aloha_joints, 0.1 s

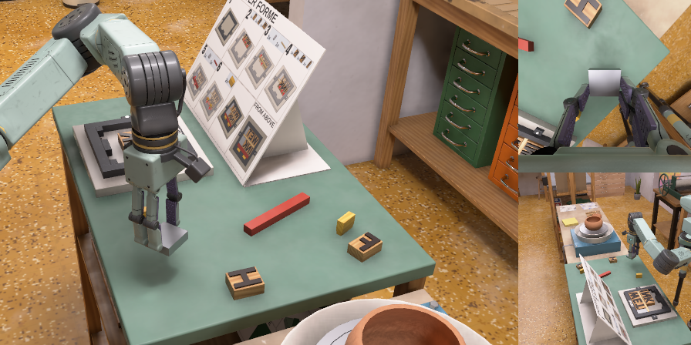R joints -38 106 64 128 61 99 -38, 509 -170 94, 0 -1 -100, -84 -54 0, 49. Torso joints 568. Base. Camera 253 -916 713, 41 73 -55, 88 -47 4
[-0.667, 1.856, 1.111, 2.229, 1.064, 1.727, -0.667, 0.41, 0.568, 0.000, 0.000, 0.000]

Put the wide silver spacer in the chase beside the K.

[-0.833, 1.840, 1.078, 2.261, 1.044, 1.757, -0.461, 0.32, 0.568, 0.000, 0.000, 0.000]
